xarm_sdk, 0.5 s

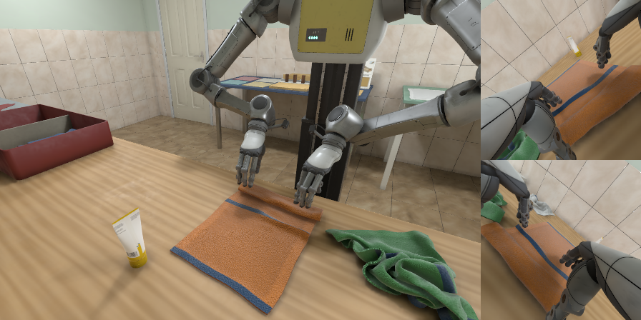R 435 -115 67, 14 3 -99, 98 16 14, 97, tips 10 -5 134, 25 108 136, 6 109 135, -11 109 132. L 447 70 68, 14 -2 -99, -97 18 -14, 97, tips 9 5 134, 25 -107 136, 6 -109 136, -11 -110 131. Base. Camera 1045 192 473, -77 -45 -45, -50 86 -1
right.set_servo_cartesian([435.3, -114.9, 67.4, 171.9, -0.2, 99.2])
right.set_gripper_position(797)
right.move_thumb(9.6, -4.6, 133.8)
right.move_index(24.9, 108.4, 135.9)
right.move_middle(6.5, 109.2, 135.2)
right.move_ring(-11.1, 109.3, 131.6)
left.set_servo_cartesian([447.2, 70.1, 67.6, -171.9, 0.1, -100.6])
left.set_gripper_position(794)
left.move_thumb(9.5, 4.8, 134.3)
left.move_index(24.5, -107.4, 136.4)
left.move_middle(6.1, -109.4, 135.6)
left.move_ring(-11.1, -109.6, 131.4)
base.move(0.0, 0.0, 0.0)

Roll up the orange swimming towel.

right.set_servo_cartesian([434.1, -117.3, 65.7, 171.0, 0.0, 94.8])
right.set_gripper_position(583)
right.move_thumb(12.0, 8.4, 133.8)
right.move_index(24.8, 94.7, 135.5)
right.move_middle(6.5, 94.8, 135.2)
right.move_ring(-11.1, 95.8, 131.5)
left.set_servo_cartesian([447.8, 72.3, 65.3, -169.1, 0.0, -98.6])
left.set_gripper_position(515)
left.move_thumb(12.5, -13.6, 134.3)
left.move_index(24.5, -91.9, 135.9)
left.move_middle(6.1, -88.7, 135.6)
left.move_ring(-11.0, -88.8, 131.4)
